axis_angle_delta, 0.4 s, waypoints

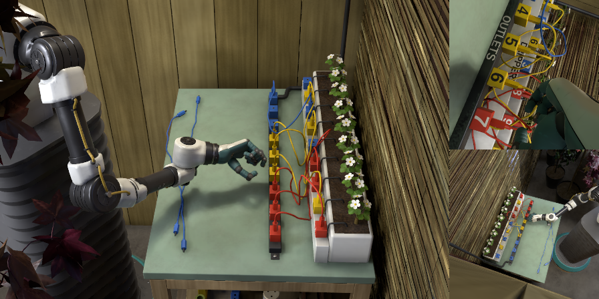R 375 -493 101, 14 -93 -35, 99 12 10, 13, tips 17 27 106, 17 67 108, 6 44 73, -10 40 64, -21 39 57. Base. Camera -593 -1267 1242, 55 52 -65, 66 -75 -4

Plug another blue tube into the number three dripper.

position: 0.2 0.6 0.7; rotation: 0.56 -0.58 -0.59 7.1; thumb: 0.0 0.0 -0.1; index: 0.0 0.0 0.0; middle: 0.0 0.0 0.1; ring: 0.0 0.0 0.2; little: 0.0 0.0 0.2
base: 0.0 0.0 0.0
